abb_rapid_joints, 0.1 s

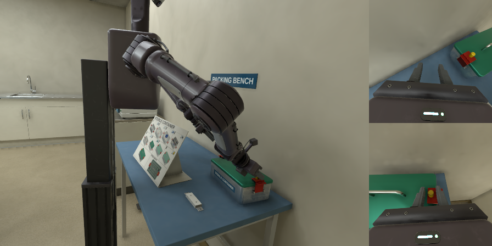R joints 56 53 -103 101 8 -37 -98, 559 -160 127, 76 20 -62, 25 -97 0, 28. L joints 69 77 -114 113 2 -19 -101, 497 266 159, 69 -28 -67, -37 -93 0, 40. Torso joints 916. Base. Camera 84 -856 506, 19 96 -22, 98 -18 6
T_ROB_R: MoveAbsJ [56.0,53.0,-102.9,101.5,8.4,-37.0,-97.6], vmax, fine, tool0;
T_ROB_R: g_MoveTo 27.6;
T_ROB_L: MoveAbsJ [68.6,77.3,-114.3,113.5,2.4,-19.2,-101.1], vmax, fine, tool0;
T_ROB_L: g_MoveTo 40.0;
Set_torso [915.7];
Set_base [0.0,0.0,0.0];

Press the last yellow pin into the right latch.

T_ROB_L: MoveAbsJ [68.6,77.2,-114.4,113.4,2.5,-19.1,-101.1], vmax, fine, tool0;
Set_base [-0.1,-0.1,0.0];
